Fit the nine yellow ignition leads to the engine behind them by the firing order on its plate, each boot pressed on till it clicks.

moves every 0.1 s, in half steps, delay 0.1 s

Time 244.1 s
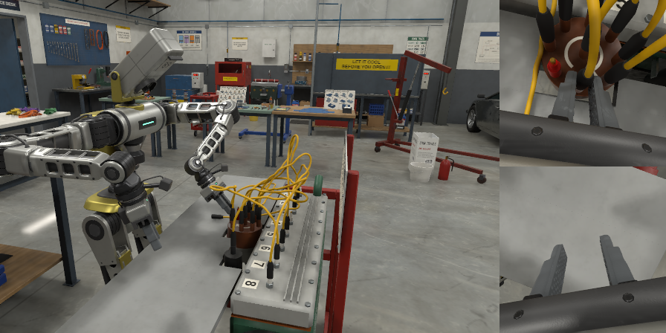C516 R445608450532594511532500405040e356555457 L486632556564575484475501403021e479549617

hold
hold
L498498501
L485486504
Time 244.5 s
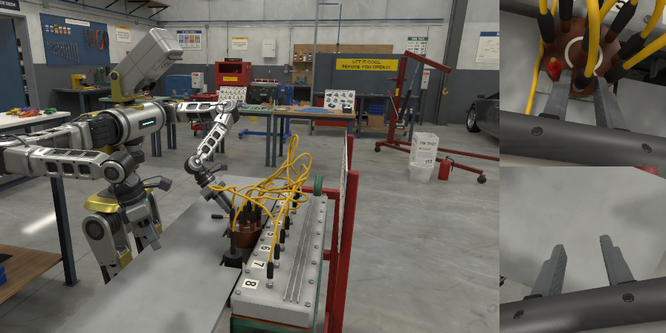C516 R445608451532594511532500405040e356555457 L486631556564575484475501403027e479548617

L469470509499500502500e496476499
L457460510501498512500
L453454511506498521500
L458456512508500527500
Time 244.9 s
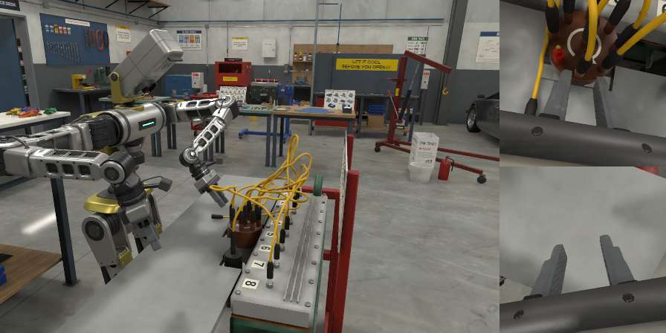C516 R445608450532594511532500405040e356556457 L478623558557581486476500403027e479542619

L460462511509500533500
L461466511510500535500
L468472513509500533509
L478492519507500531500e506498536
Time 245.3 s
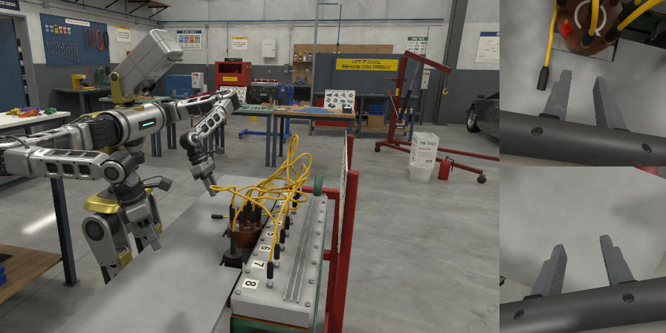C516 R445608450532594511532500405040e356556457 L469615561536593492475501403036e479537626

L491514525507502531509e506510536
L498532532508502529500
L505540532507500525509
L505540532507500525500
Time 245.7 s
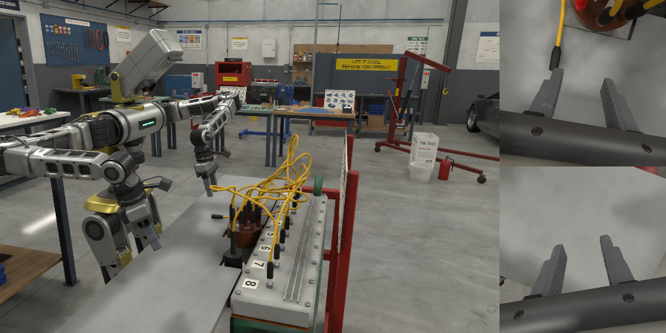C516 R445608451532594511532500405040e356555457 L469621567516599496474500403054e481542634

L505540534507502525510
L505542534507502525500
L505542532507502525506
L506536528506502521500
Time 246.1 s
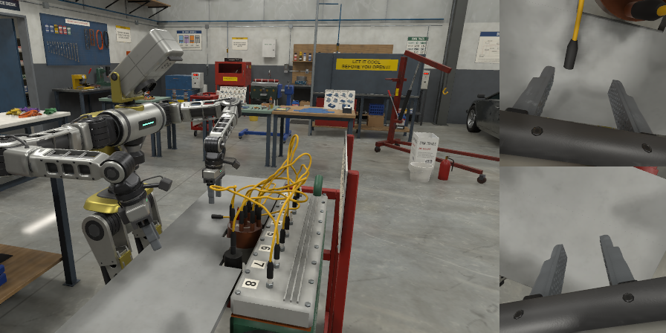C516 R445608451532594511532500405040e356555457 L470630574497600501473500404070e481549640

L505528524505500517500
L502514514503500510500
L501504504
hold
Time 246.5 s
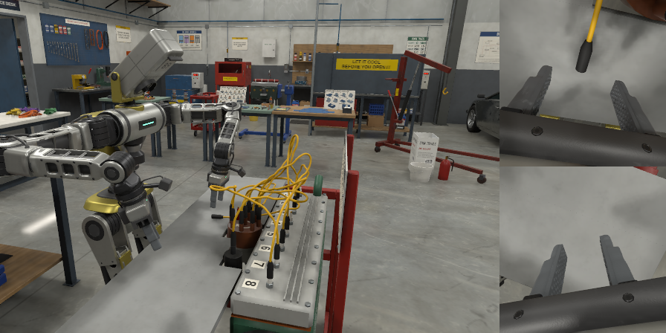C516 R445608451532594511532500405040e356555457 L470633577488599503473500404070e481552642

hold
L500526500498500494477
L500550500497502488463e503516489
L498560501497502488500e501520487
L498556501497502490500
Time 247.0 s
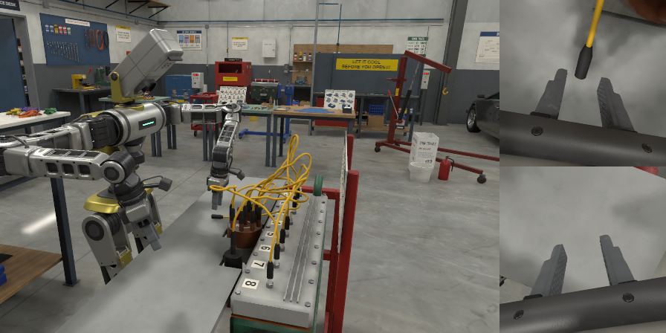C516 R445608451532594511532500405040e356555457 L470640577494600502472500404033e482555641

L500546500498500494500
L500534500
L500520500
hold
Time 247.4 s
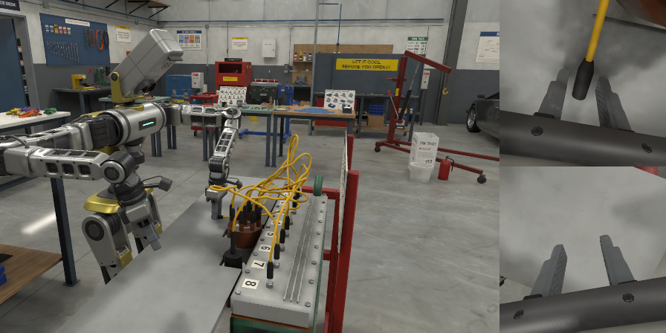C516 R445608451532594511532500405040e356555457 L470649577497600501472500404033e481560639

hold
L500500500500500500467
hold
hold
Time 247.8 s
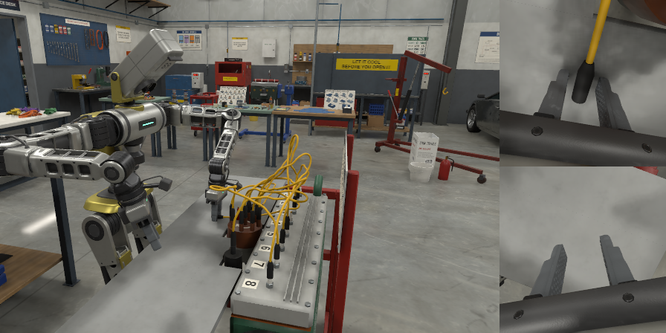C516 R445608451532594511532500405040e356555457 L470650577497600501472500404019e481560639

hold
hold
hold
hold
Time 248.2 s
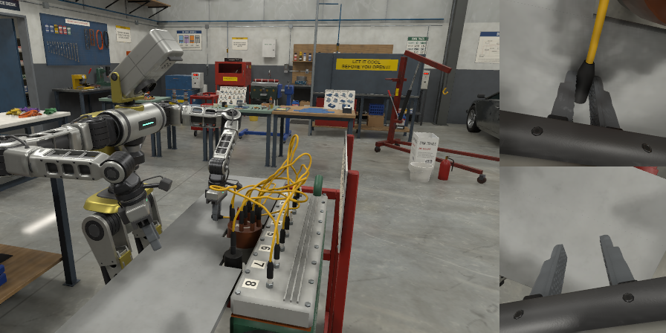C516 R445608451532594511532500405040e356555457 L470650577497600501472500404016e481560639

hold
L501472502
L498444507500502500500
L490426524501504502500
L483422542501506502500e493446550
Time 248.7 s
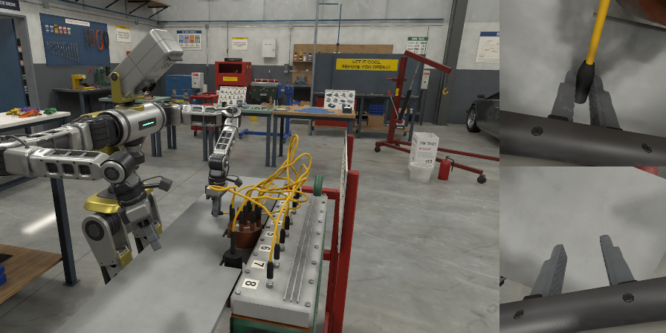C516 R445608450532594511532500405040e356555457 L470642578497600501471500404016e481554644

L475432565501510504500
L468458579504514505500
L465504582504514505500
L469546575504512505500
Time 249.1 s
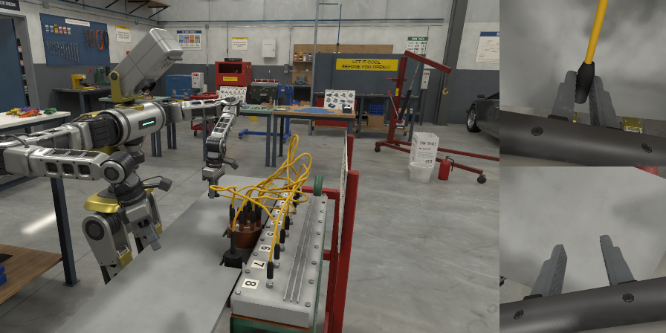C516 R445608451532594511532500405040e356555457 L464630593495600502463500407016e478548659

L476568556502508506500
L484572540501506504500e496536516
L493564521
L498548507500502500514
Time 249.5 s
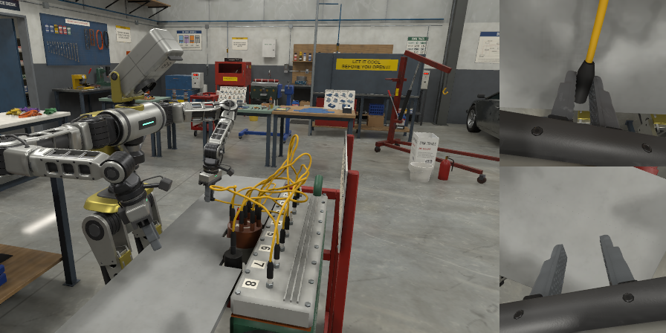C516 R445608451532594511532500405040e356555457 L459644604492600504458500409016e476556664

L498526501
hold
hold
L502496499
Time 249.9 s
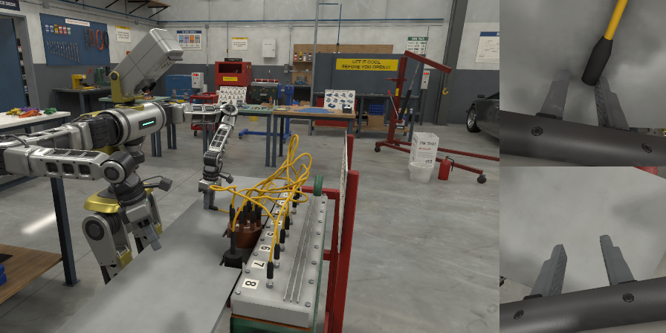C516 R445608451532594511532500405040e356555457 L459649604492600504457500410030e476558663

L500480500503500503500
L500464500504500507507
L500468500508498514500
L498484501511500524508
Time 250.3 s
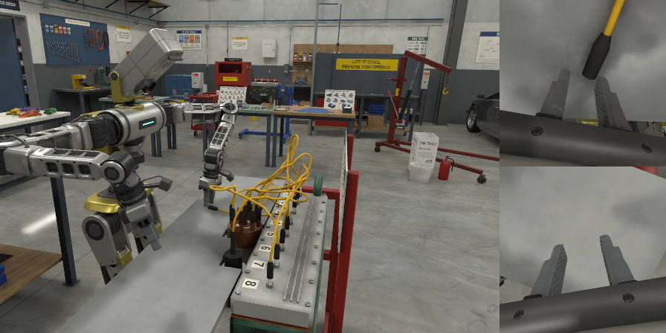C516 R445608451532594511532500405040e356555457 L459644604488599506457500410037e476555663

L498492501512500528500
L498492501514500527505
L498492501514500527500
L498492501512500528506e508508471
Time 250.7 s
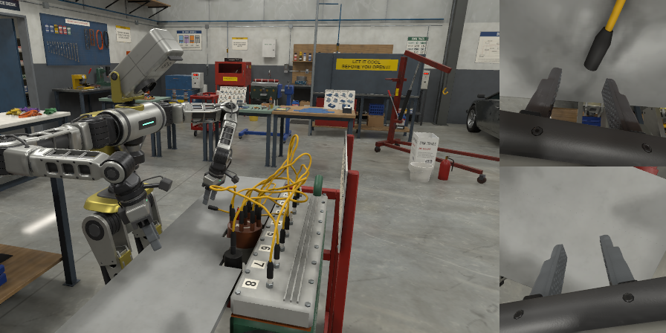C516 R445608451532594511532500405040e356555457 L459642605469594516457501410049e478556659

L498492501512500528500
L498492501514500527506
L498492501514500527500
L498490501513500525506
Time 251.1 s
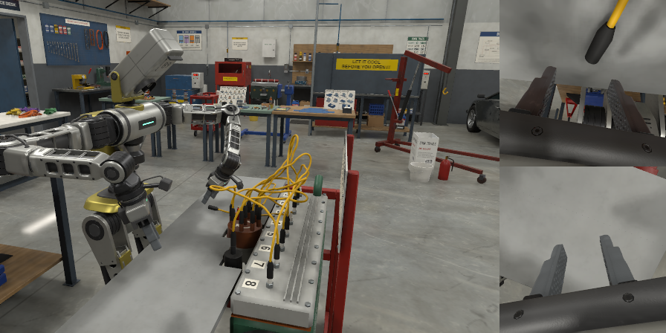C516 R445608451532594511532500405040e356555457 L458640605450583524457500410061e480559653

L498490501511500526500
L498492501511500526503
L498494501511500524500
L498494501509500518500
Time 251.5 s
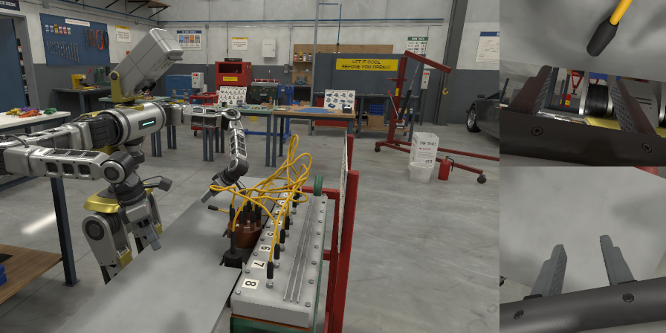C516 R445608451532594511532500405040e356555457 L458638605433568531457500410070e480563647

L498496501505500509500
hold
hold
hold
hold
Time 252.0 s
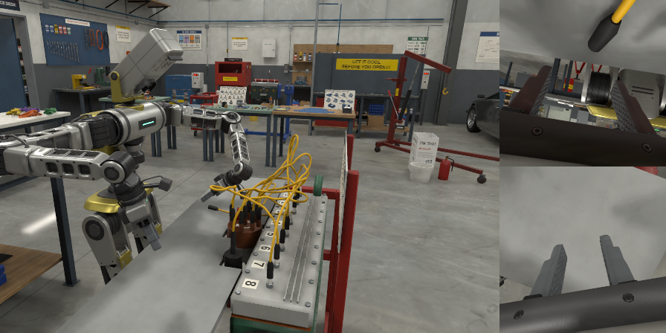C516 R445608451532594511532500405040e356555457 L458637605431564533457500410070e480564646

L502502501
hold
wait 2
L511512489500506500475
L523524479500514500462
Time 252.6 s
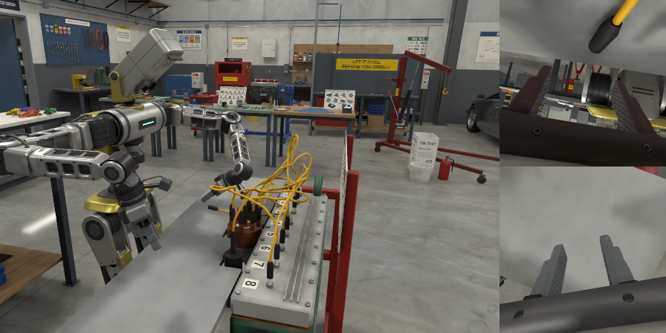C516 R445608451532594511532500405040e356555457 L458638605431564533457500410070e480565645

L523532479500514500500
L517534485500510500500
L509534493500506500500e497516474
L503528497e498510480
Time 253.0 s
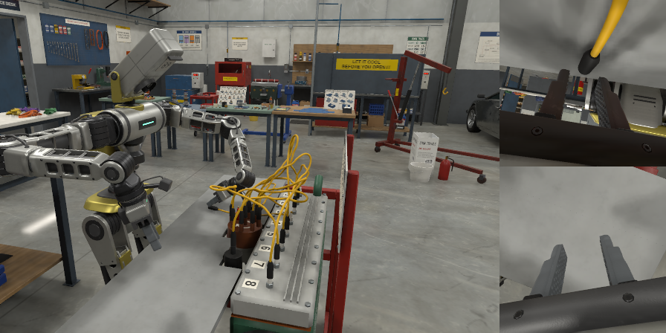C516 R445608451532594511532500405040e356555457 L462645601434564539449500414032e480570636

L500516500e498508494
Le500502500
hold
L500500500499500498468
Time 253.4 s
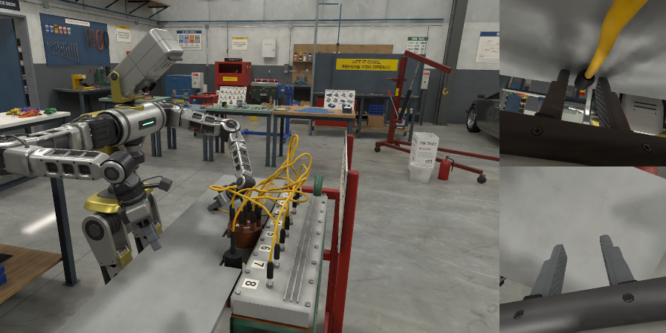C516 R445608451532594511532500405040e356555457 L463648601434564539449500414032e480571635

hold
hold
hold
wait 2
L502472499
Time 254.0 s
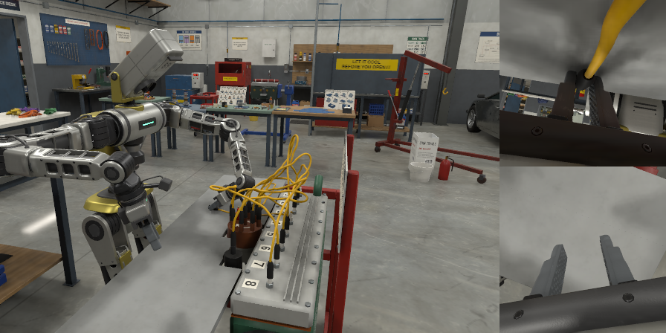C516 R445608451532594511532500405040e356555457 L463648601435565539449500414017e480571635

L502442499
L508424498495502491500
L515420496489504482500
L524430495485504475500
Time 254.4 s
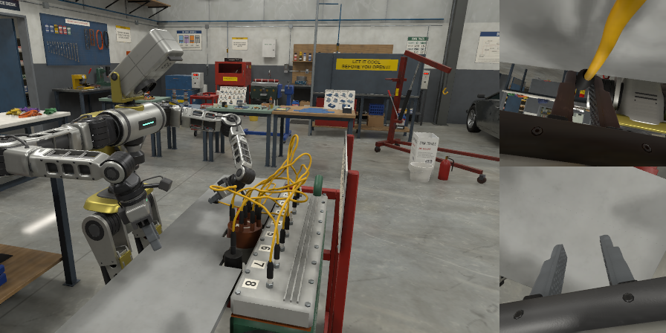C516 R445608451532594511532500405040e356555457 L464635600438569538448501415017e481560641

L532444495482504472500e498438536
L540454495479506470500e494440537
L549460497479506470500
L555464497481504470500
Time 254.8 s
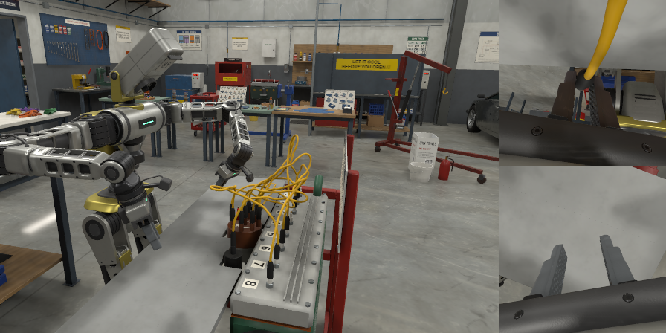C516 R445609451532594511532500405040e356555457 L471624599456585529444500417017e480548649

L562466497479504469500
L565472496479506469500
L572476498479506469500
L581480498479506469500
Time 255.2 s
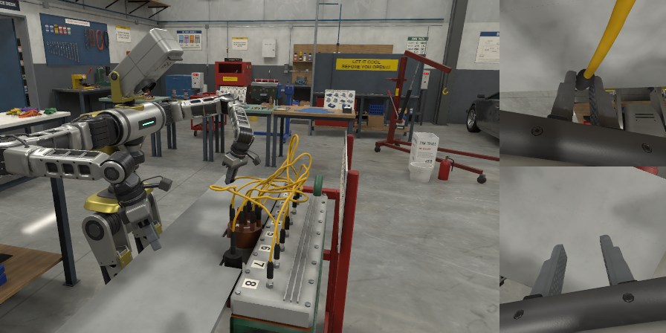C516 R445608451532594511532500405040e356555457 L485617599478596516441500419017e477543657

L584482497477506471500e488490530
L584484495477506471500e488494530
L583484493477506469500e489500528
L582486488477506469500e492506523
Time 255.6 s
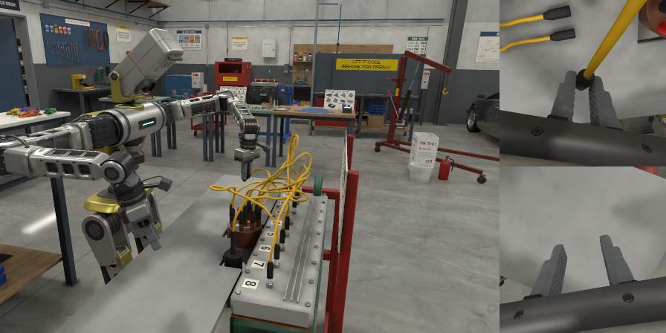C516 R445608451532594511532500405040e356555457 L503613598500600500438500422017e475542664

L578488480475504472500e494506516
L571492470475504472500
L565496459475506472500
L557500443475506472500
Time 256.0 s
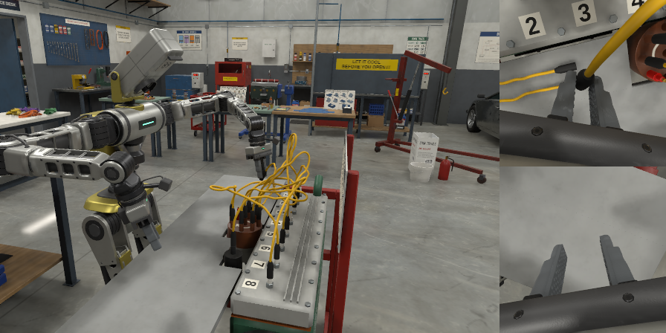C516 R445608451532594511532500405040e356555457 L519611593521596482435500424017e475544665

L548504426475506470500
L537510409474506472500e516522467
L528516399474506474500e520524451
L527532405479504477500e521532440
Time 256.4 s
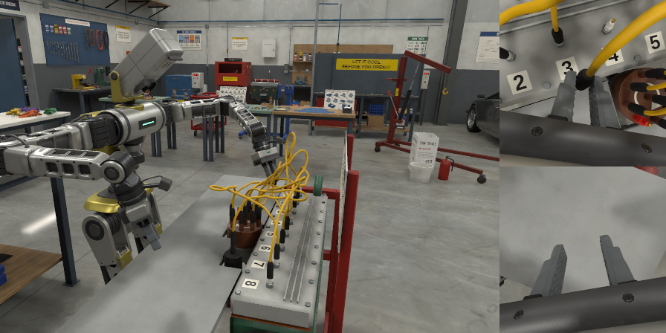C516 R445608451532594511532500405040e356555457 L529612576539584463432500427017e478549658

L529546419485502483500
L533550439492502492500
L535546455
L535532463
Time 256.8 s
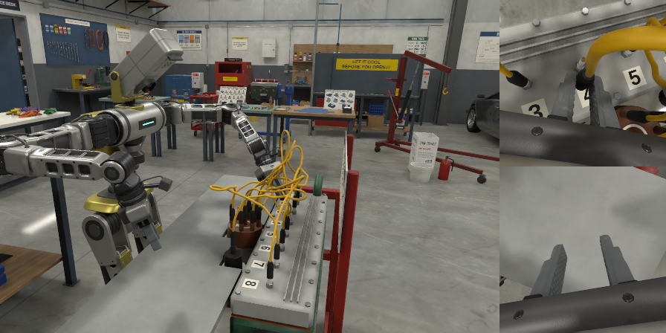C516 R445608451532594511532500405040e356555457 L536621560546576455430500428017e481557645

L533516468
L519506480
hold
hold
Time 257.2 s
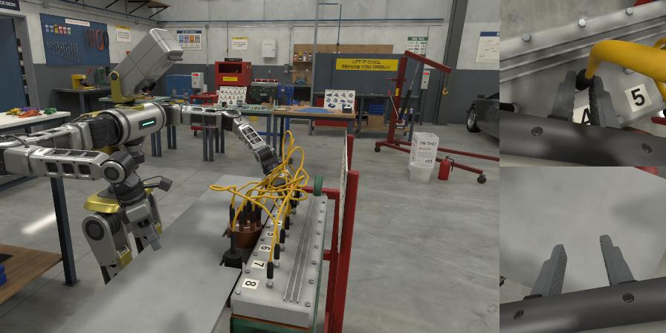C516 R445608450532594511532500405040e356555457 L541625555546576455430500428017e481560639

hold
hold
hold
hold
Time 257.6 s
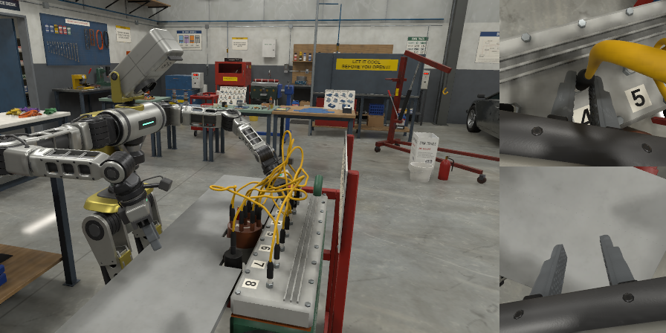C516 R445608451532594511532500405040e356555457 L541625555546576455430500428017e481560639

L500508500
L500516500
L500522500
L500520500
L500518500
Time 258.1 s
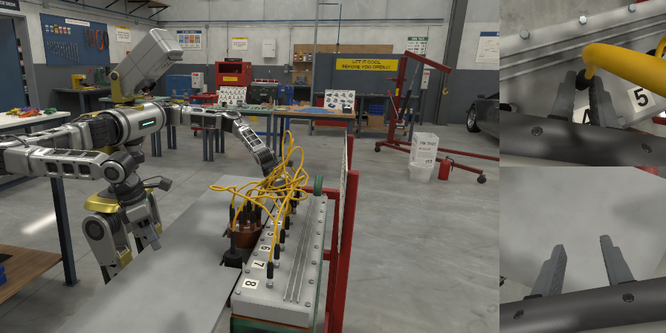C516 R445608451532594511532500405040e356555457 L541628555546576455430500428017e481562638

L500516500
L500516500
L498516501
L498514501
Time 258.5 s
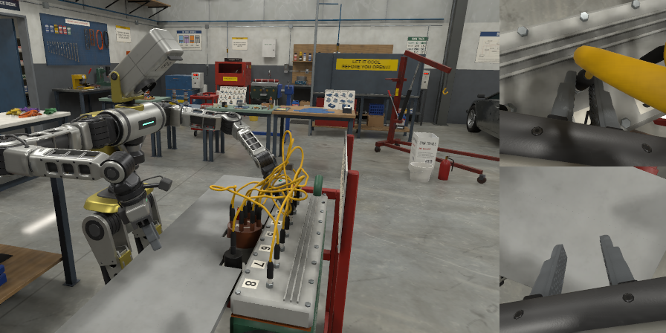C516 R445608451532594511532500405040e356555457 L542630555547576455430500428017e481564638

hold
hold
L498530501e499508490
L498544501e497516488
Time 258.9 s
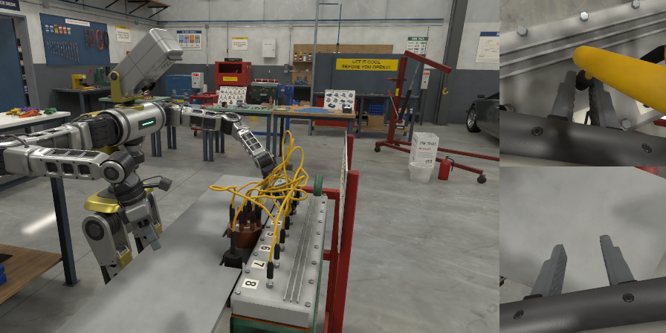C516 R445608451532594511532500405040e356555457 L542632555547575454430500428017e481564637

L496548501e497522488
L496558501e496524485
L497562503
L496560501506500507500
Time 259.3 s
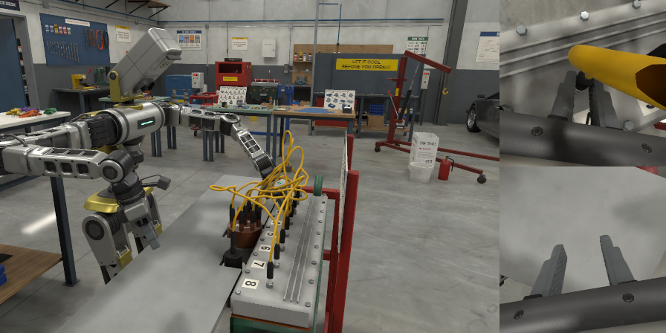C516 R444608451533594511532500405040e356555457 L542633555549574453430500428017e481565637

L496556501
L496554501
L496540501
L496524501
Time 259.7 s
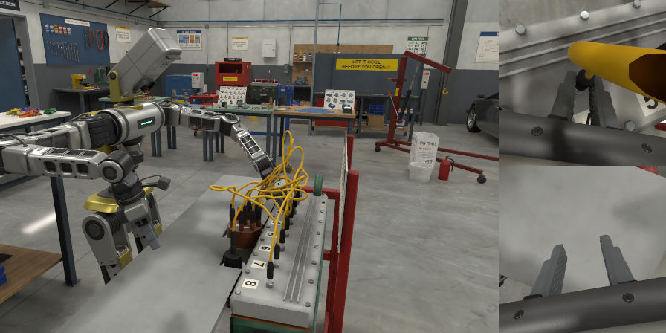C516 R444608451533594511532500405040e356555457 L542633555549573453430500428017e481565637

L496510501
L496498501
L496494501
hold
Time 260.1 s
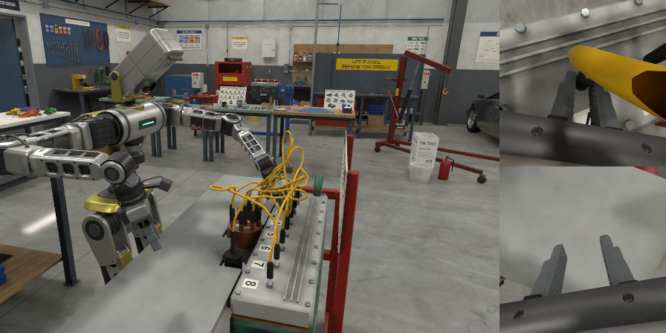C516 R445609450532594511532500405040e356555457 L542633555547576454430500428017e481565637

hold
L496494501501500502510
hold
hold
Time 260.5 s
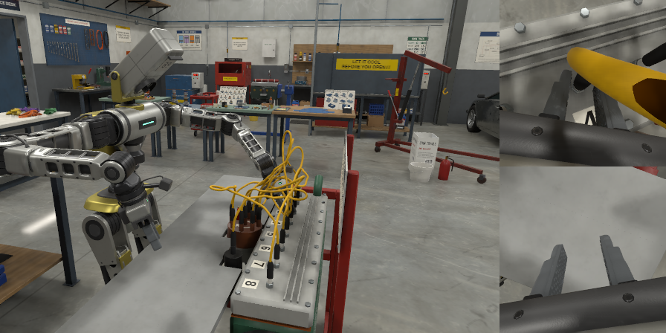C516 R445608451532594511532500405040e356555457 L541632555546576454430500428027e481564637

hold
L494494508
L481476520
L468456534
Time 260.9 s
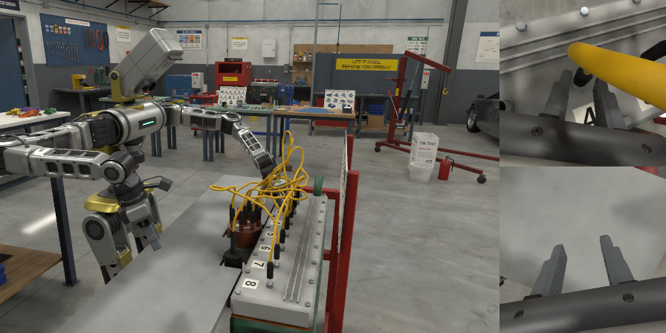C516 R445608450532594511532500405040e356555457 L539630557546576455430500428027e481562641

L458440543499500498500e496454566
L453436555502500499500
L451440570503498503500
L453454584507496509500
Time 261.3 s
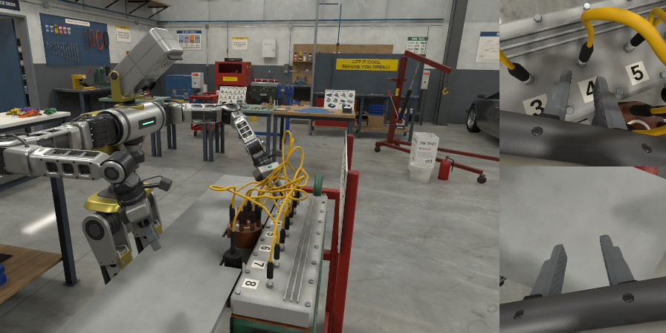C516 R445608450532594511532500405040e356555457 L530617569547577456431501428027e479553657

L457472597512496513500
L458484603515494517500
L457488606516490518500e461476569
L455492600516486520500e462478558
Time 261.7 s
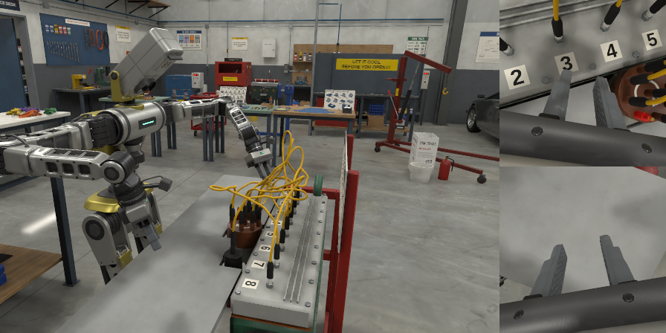C516 R445608451532594511532500405040e356555457 L520612590540585466435500424027e471547673

L454496588517480522500e469484544
L456500573517474522500e478486527
L461502561515470523500
L468502548513470523500
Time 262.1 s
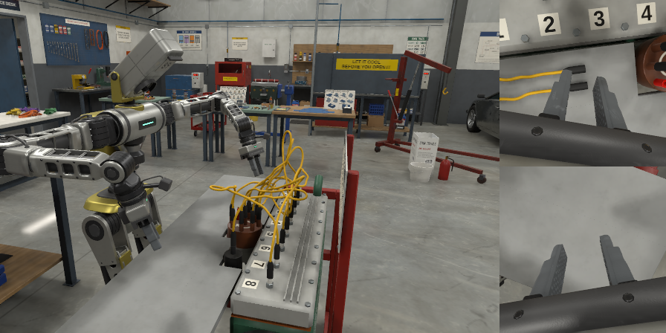C516 R445608451532594511532500405040e356556457 L511611606531593482449500414027e465544681

L475504536512470521500
L484506523510468520505
L493508510507466519500
L500508500505466519503
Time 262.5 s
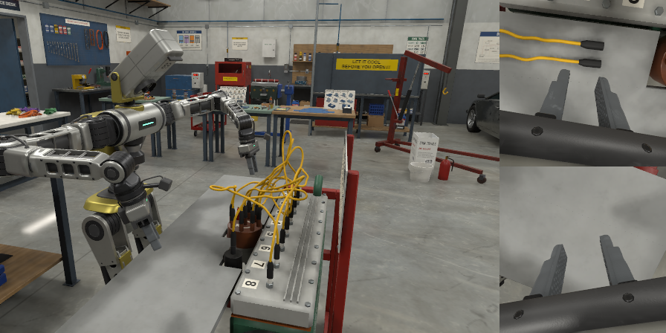C516 R445608451532594511532500405040e356555457 L507612612519598494471500404032e467543679

L505510496505468517500
L507510494503468518503
L505508495502466516500
L505508495500466516500
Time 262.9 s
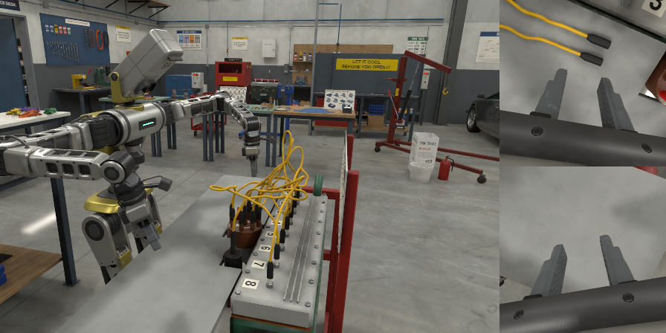C516 R445608451532594511532500405040e356555457 L508614611505600500499501400037e471544673

L507508494499466517500e514498475
L507508494499466517500e512500478
L505506495499468517500
L505508495497468518503
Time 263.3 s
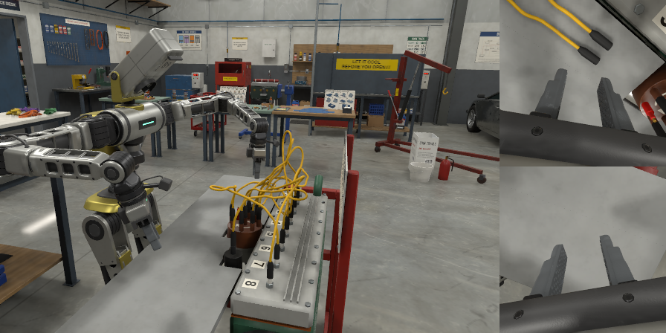C516 R445608450532594511532500405040e356555457 L509616610493600499521501402037e473545668

L507506494494466516500
L505506495494466516500
L507506494492466517500
L507508494492466515500
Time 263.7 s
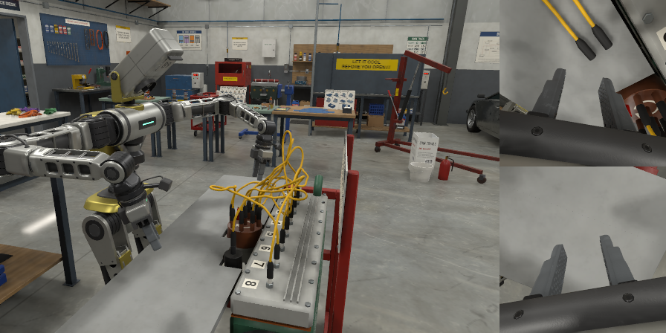C516 R445608451532594511532500405040e356555457 L511617608481598491545501411040e475548666

L507508494491466513500
L507506494489466513504
L507506494489466513500
L505510495489468513504
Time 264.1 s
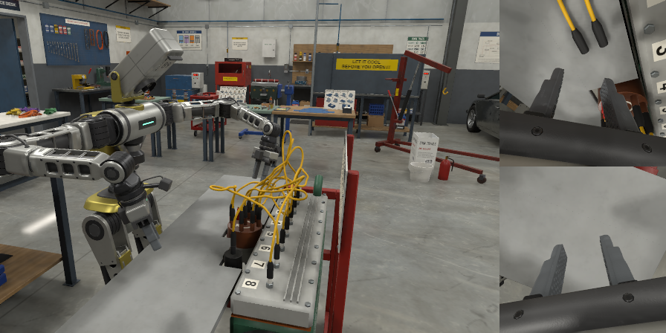C516 R445608451532594511532500405040e356555457 L512619607475594479566500425044e474551667

L506510492487468512500e494508510
L506510492486466510506
L507510494486466510500
L507512494484466511507
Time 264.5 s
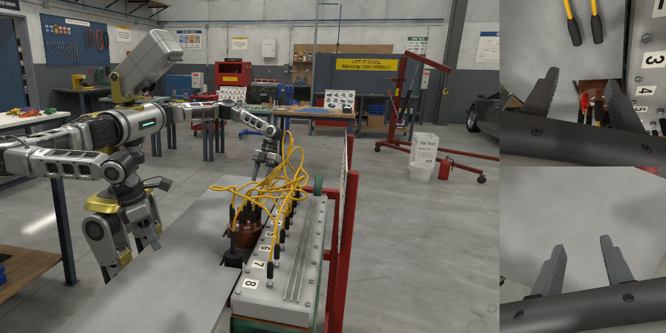C516 R445608451532594511532500405040e356556457 L513621606475589463583500444054e473554670

L507512494484466509500
L506516492485466506507
L506520492485468506500
L505532496487474506500
